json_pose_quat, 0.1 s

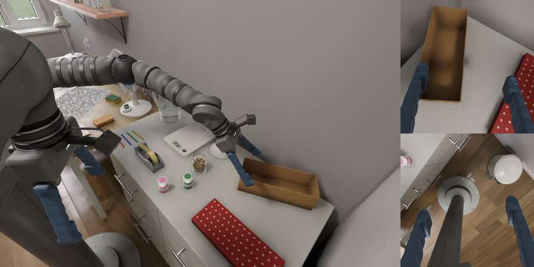R 354 -217 315, 0 0 -100, -11 -99 0, 124. L 792 -74 157, 58 -35 -73, -54 -84 -3, 124. Camera 524 -462 657, 16 75 -64, 98 -19 2
{"right": {"position": [0.354, -0.217, 0.315], "rotation": [0.000, -0.999, 0.054, 0.000], "gripper": 0.124}, "left": {"position": [0.792, -0.074, 0.157], "rotation": [0.090, 0.891, -0.267, 0.355], "gripper": 0.124}}

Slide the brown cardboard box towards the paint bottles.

{"right": {"rotation": [0.001, -0.999, 0.054, 0.000]}, "left": {"position": [0.803, -0.074, 0.153], "rotation": [0.096, 0.895, -0.233, 0.368]}}
